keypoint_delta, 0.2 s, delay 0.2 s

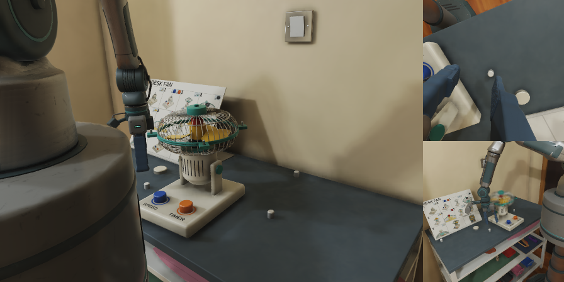R -224 376 914, 1 100 -3, -21 3 98, 60. Base. Camera 464, -1 33 94, 100 4 0

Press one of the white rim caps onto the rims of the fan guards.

R501543498500500503500499503 B500500500
